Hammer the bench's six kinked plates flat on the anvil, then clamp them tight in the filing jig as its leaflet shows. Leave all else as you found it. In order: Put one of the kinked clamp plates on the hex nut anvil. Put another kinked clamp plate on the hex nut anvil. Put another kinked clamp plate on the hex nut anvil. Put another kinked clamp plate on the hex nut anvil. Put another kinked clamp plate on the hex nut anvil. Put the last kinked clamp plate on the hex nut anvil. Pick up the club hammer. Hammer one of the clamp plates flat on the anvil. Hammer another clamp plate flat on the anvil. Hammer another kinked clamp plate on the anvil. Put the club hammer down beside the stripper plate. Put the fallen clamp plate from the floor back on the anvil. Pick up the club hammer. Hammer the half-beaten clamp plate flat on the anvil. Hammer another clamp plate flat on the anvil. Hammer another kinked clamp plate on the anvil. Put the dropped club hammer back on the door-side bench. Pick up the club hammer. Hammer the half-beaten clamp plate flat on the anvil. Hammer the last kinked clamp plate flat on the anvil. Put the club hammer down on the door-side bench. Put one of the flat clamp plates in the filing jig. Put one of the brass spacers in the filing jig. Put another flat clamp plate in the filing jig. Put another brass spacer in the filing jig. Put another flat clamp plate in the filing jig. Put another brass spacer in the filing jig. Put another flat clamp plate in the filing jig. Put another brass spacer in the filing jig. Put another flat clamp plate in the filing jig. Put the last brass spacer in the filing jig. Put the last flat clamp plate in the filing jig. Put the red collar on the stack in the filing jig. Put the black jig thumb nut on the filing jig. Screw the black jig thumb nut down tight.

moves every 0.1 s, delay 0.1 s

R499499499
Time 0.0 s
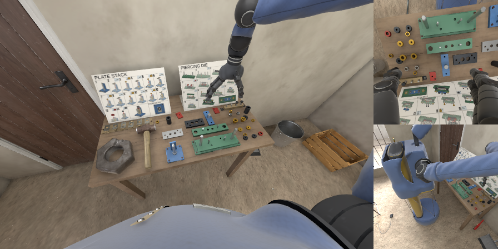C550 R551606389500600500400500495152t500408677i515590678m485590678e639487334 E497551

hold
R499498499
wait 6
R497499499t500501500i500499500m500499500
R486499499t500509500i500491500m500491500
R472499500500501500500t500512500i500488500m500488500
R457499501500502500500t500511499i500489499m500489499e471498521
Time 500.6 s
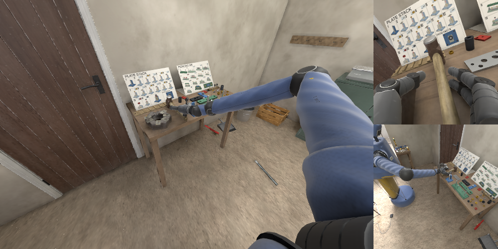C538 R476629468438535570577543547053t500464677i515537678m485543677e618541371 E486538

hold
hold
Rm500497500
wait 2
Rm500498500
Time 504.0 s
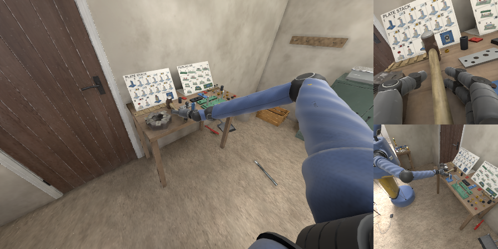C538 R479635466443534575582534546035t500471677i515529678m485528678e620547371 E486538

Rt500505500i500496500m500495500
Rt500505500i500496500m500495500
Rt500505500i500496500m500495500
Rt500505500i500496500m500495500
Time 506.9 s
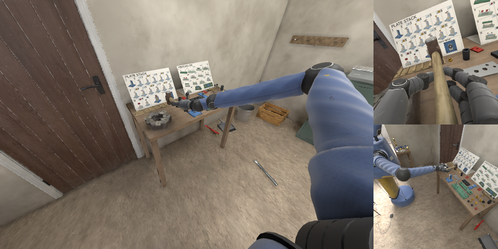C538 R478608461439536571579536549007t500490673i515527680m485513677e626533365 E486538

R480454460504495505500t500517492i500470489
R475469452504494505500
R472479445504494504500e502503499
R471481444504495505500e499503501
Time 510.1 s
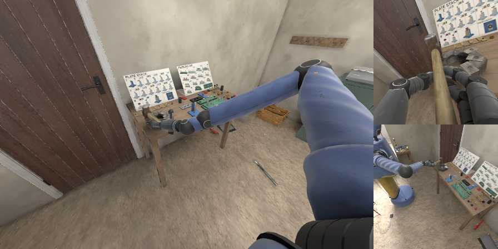C538 R453611405429534561570540560007t500490674i515527680m485512677e617535370 E486538

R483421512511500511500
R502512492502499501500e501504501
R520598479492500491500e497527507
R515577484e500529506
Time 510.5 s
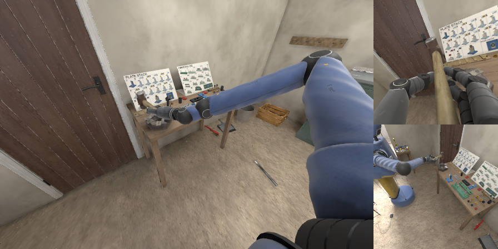C538 R453610406428534561570539560006t500490674i515527680m485511677e616531371 E486538

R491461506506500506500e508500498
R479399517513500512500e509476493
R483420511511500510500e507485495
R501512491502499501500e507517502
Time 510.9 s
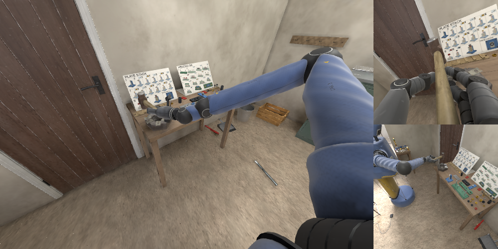C538 R449592408427526563567540562006t500492673i515529681m485512677e617525370 E486538

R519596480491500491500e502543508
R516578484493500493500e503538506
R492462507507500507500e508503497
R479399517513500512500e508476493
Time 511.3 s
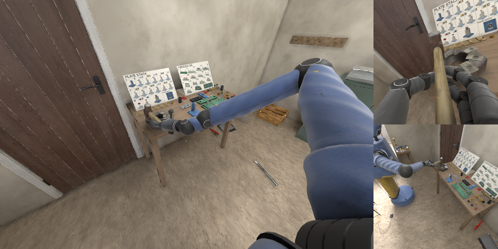C538 R453610405428533561569540560005t500492673i515530681m485511677e616533370 E486538

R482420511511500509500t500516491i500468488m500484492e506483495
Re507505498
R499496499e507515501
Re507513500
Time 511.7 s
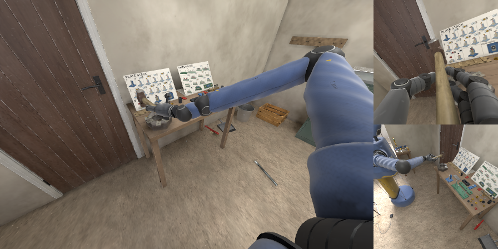C538 R449592409427526563568540562005t500493673i515531681m485511677e617525369 E486538

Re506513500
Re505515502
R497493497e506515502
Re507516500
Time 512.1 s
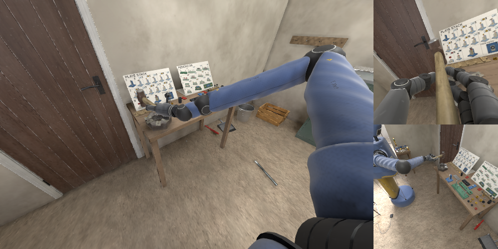C538 R449592409427526563568540562005t500493673i515530681m485511677e617525369 E486538

R498497498507498506500e508528502
R497501499512497509500e511548504
R506538493509497504500e513563504
R520599480498499494500e510566505
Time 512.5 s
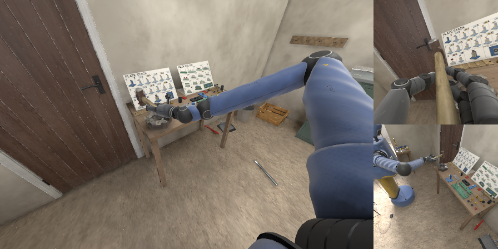C538 R450594409425520563565538566005t500493673i515530681m485511677e619532370 E486538

R515576482496499495500t500516491m500485493e507544503
R491464504507499507500e505505500
R478401518513500513500t500518490m500492496e503479499
R482421512511500511500t500516491m500486493e502487500
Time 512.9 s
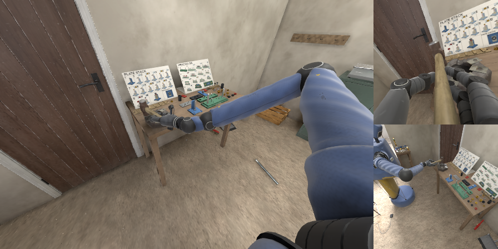C538 R449593409424517563564538567002t500492673i515529680m485504674e618534370 E486538

R503518492500499500500e507518502
R522599480490500490500e507537502
R517583484t500519490i500471490e504530503
R491473506501500501500t500514493m500490496e503497499
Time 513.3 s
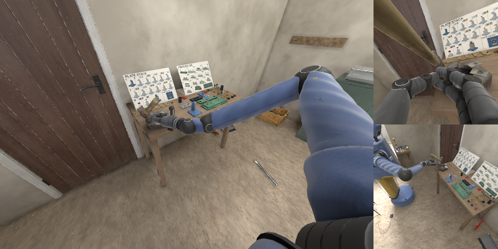C538 R454615404425526561566538565000t500496671i515506673m485504674e619544371 E486538

R477400518508500508500t500515493i500491497m500489495e503469497
R485433508506499506500t500494505i500505505m500503504e501480497
R496484500t500495505i500504505
Rt500497504i500502503m500501503
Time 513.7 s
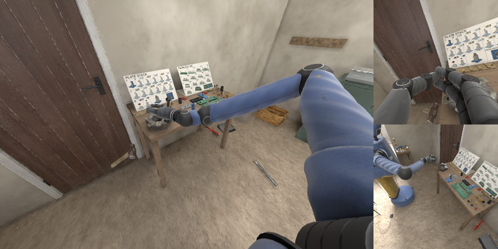C538 R449593409423515562563538568000t500492676i515510678m485507677e620539371 E486538

Ri500497501
Rt500508496i500493497m500494497
Rt500515493i500488495m500488495
Rt500516491i500488494m500487494
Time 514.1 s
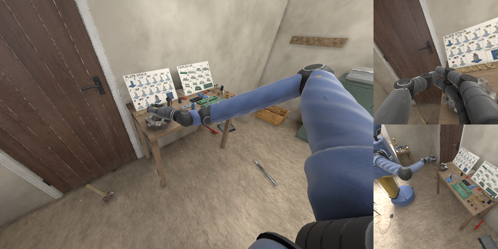C538 R448593409423515562563538568000t500495675i515506677m485506677e620539370 E486538

Rt500515492i500488495m500487494
Rt500507496i500495498m500493497
Rt500502499i500499500m500497499
Rt500498501i500502501m500501501
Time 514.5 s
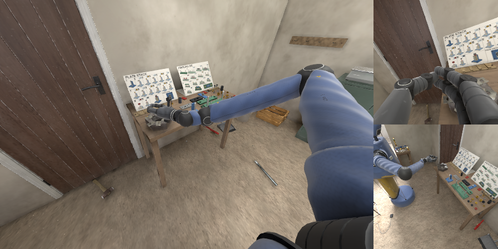C538 R448593409423515562563538568000t500495675i515506677m485505677e620540370 E486538

Rt500499500m500501500
hold
hold
R498498499500500499500i500499500m500499500
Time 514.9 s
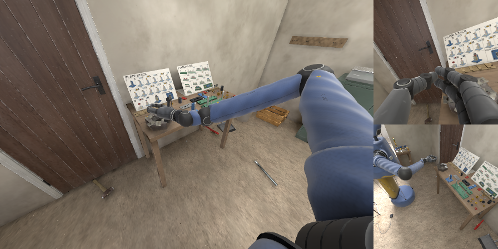C538 R448593409423515562563538568000t500493676i515507677m485506677e620540370 E486538

R492497497497498494500t500493502i500507502m500507502
R485497494494496488500t500465507i500530506m500526506
R483496493493495484500t500443504i500552505m500558504
R485496494492495482500t500442499i500555500m500561499
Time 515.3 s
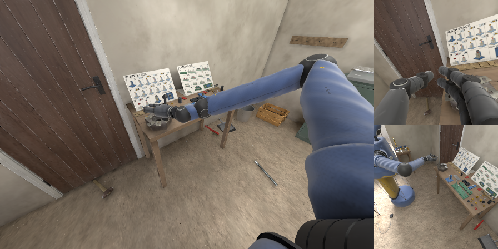C538 R444593408423529557564534569047t500463682i515533683m485531683e614526371 E486538

R487496496492495482500t500459495m500543496e471443497
R488496496492495482500t500478496i500525495m500522495e468445496
R488496496491495482500t500491498
R488496496491495481500
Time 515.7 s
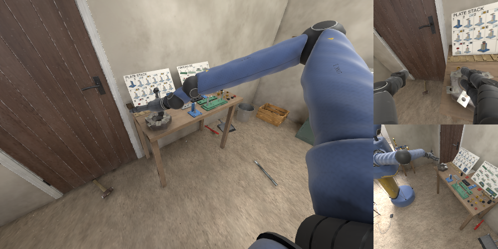C538 R439593406429552547566526571130t500422677i515574679m485575679e602504369 E486538

R488496496492495481500
R487496496492495482500t500500499i500501499
R487496496492495482500
R487497496492495482500
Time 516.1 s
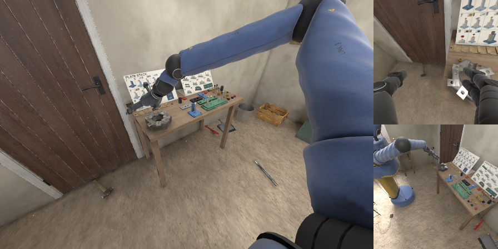C538 R435593405442573535566518573132t500422676i515576678m485576678e586490368 E486538

R487497496492494482500e452472494
R487497496492494482500e450476494
R487497496493495482500e448479494
R486498496493495482500
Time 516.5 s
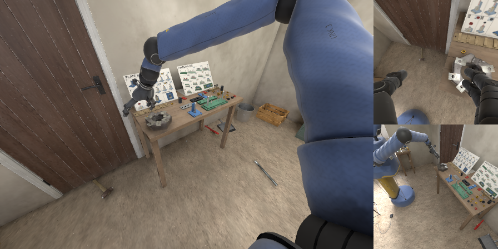C538 R431592404460589522563510577132t500422676i515577678m485576678e566479365 E486538

R485498496492495483500
R485498495492494483500
R485499495493494482500
R483499495493494482500
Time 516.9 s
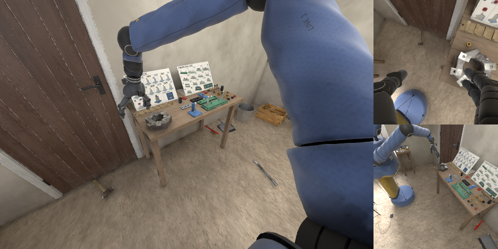C538 R426592402481598509559504581132t500422676i515577678m485576678e543473361 E486538

R481499494493495484500
R483499495494496486500
R489499496
R495499498500499497500
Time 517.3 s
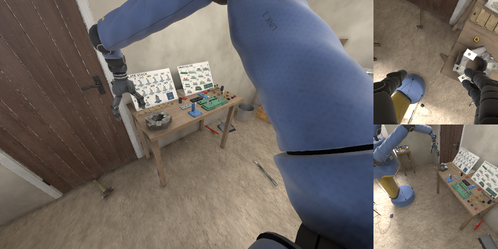C538 R421592400500600500554500584132t500422676i515577678m485576678e521472355 E486538

R501499499
hold
hold
hold
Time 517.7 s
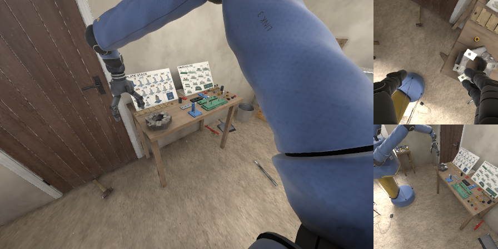C538 R421592400500600500554500584132t500422676i515577678m485576678e519472355 E486538

hold
hold
R500500498
hold
hold
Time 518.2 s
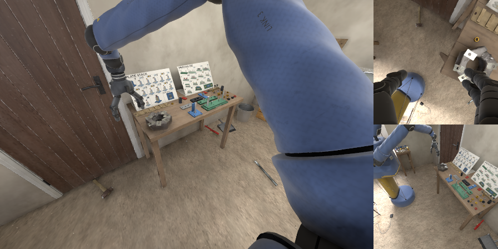C538 R421593400500600500554500584132t500422676i515577678m485576678e519472355 E486538

hold
B500502500
B502508500
B504516501
B506525501
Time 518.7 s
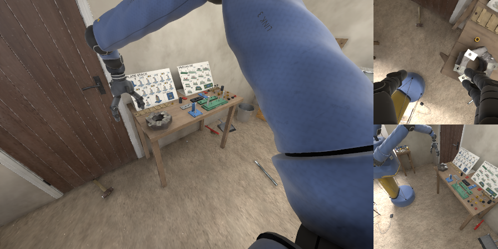C538 R420592400499600501554500584132t500422676i515577678m485576678e517472355 E486538

B508534501
B510542502
R499498499 B511549502
B513555503
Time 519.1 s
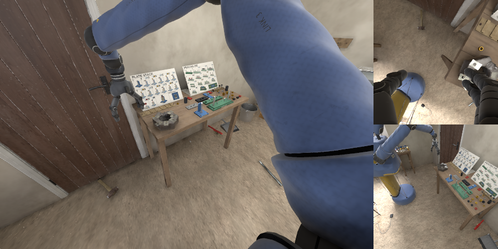C538 R420593400500600500554500584132t500422676i515577678m485576678e518472355 E486538

B514561503
B515566503
B516569503
B517571503
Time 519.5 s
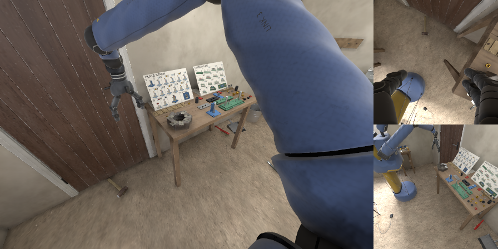C538 R420592400500600500554500584132t500422676i515577678m485576678e515472355 E486538

B517571503
B516570504
B516569504
B515567503
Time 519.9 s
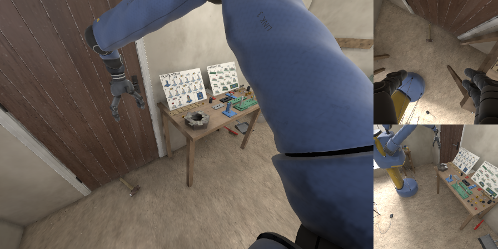C538 R421592400500600500554500584132t500422676i515577678m485576678e516472355 E486538

B514563503
B513558503
B512552502
B511544502
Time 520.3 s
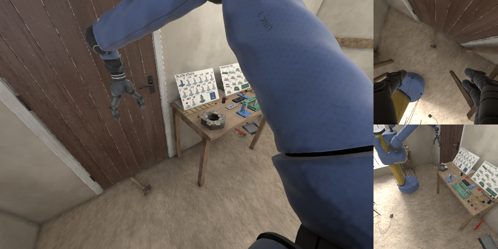C538 R421592400500600501554500584132t500422676i515577678m485576678e517472355 E486538

B509537502
B507529501
R500498497500500500500 B505521500
R499498497 B503511500
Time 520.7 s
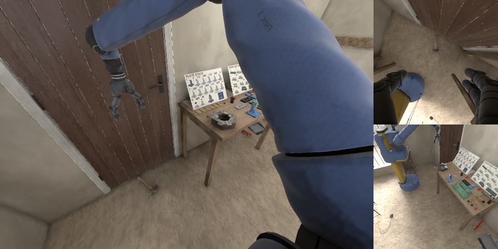C538 R421593399500600500554500584132t500422676i515577678m485576678e519471354 E486538

hold
hold
hold
hold
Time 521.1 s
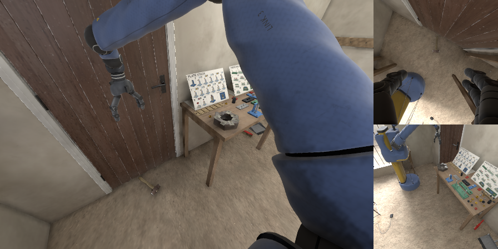C538 R421592400500600500554500584132t500422676i515577678m485576678e519472355 E486538

hold
hold
hold
hold
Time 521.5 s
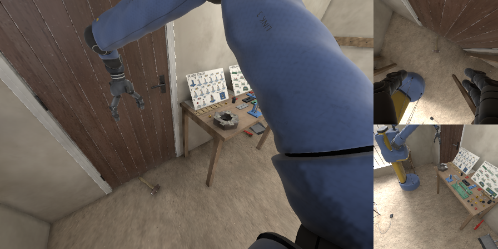C538 R420593400500600500554500584132t500422676i515577678m485576678e519472354 E486538

R499500499
R499504499e498509502
R499510498e498515502
R500516498e498520502
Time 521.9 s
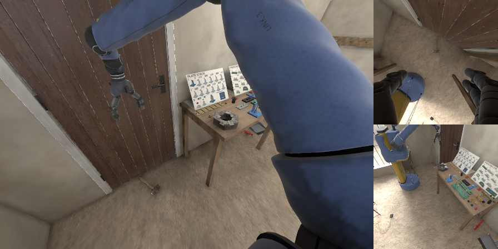C538 R420593400500600500554500584132t500422676i515577678m485576678e518473355 E486538

R499520499e498523502
R499524499e498527504
R499524499e498527504
R500521499e499525503
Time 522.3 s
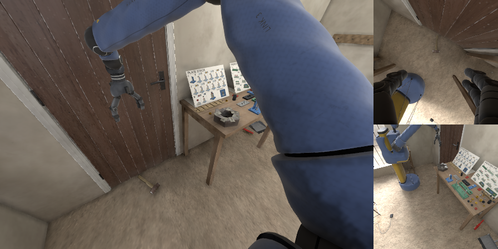C538 R420594400500600500554500584132t500422676i515577678m485576678e518473355 E486538

R500519498e499524502
R500520498e499524502
R499519499e498524501
R499522499e498526502
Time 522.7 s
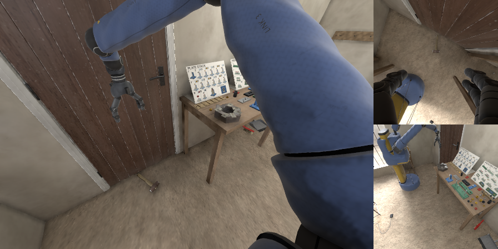C538 R420594400500600500554500584132t500422676i515577678m485576678e518473355 E486538

R499521499e498526502
R500521499e498525502
R499520499e498524502
R499520498e498524502
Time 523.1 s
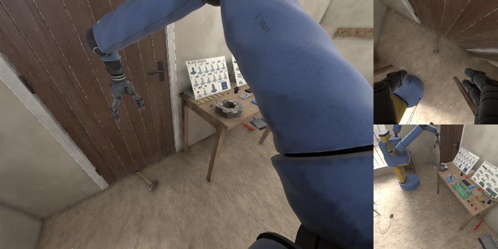C538 R420594400500600500554500584132t500422676i515577678m485576678e518474355 E486538

R499519499e499524502
R500519499e499524502
R500520499e499525502
R500520499e498525502
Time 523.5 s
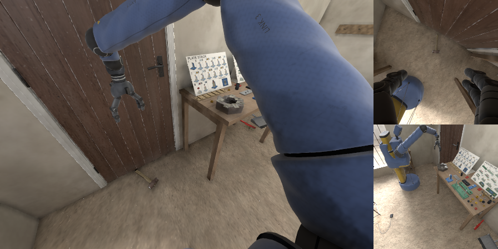C538 R420594400500600500554500584132t500422676i515577678m485576678e518473355 E486538

R499520499e498525502
R499519499e498523501
R499518498e498523501
R500515498e499522500
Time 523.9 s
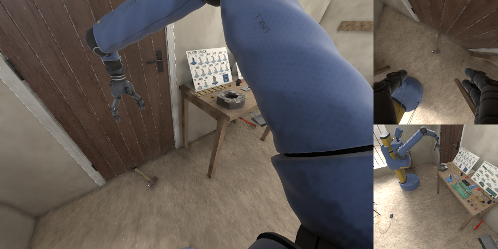C538 R420594400500600500554500584132t500422676i515577678m485576678e518474355 E486538

R500509499e499516500
hold
hold
hold
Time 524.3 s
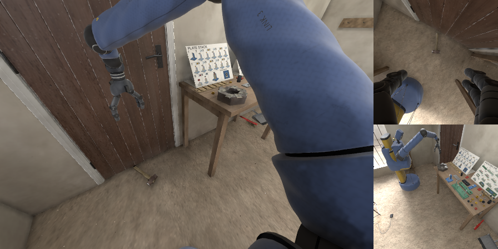C538 R420592400500600500554500584132t500422676i515577678m485576678e519471354 E486538

hold
hold
R500516499
R501533498501500501500
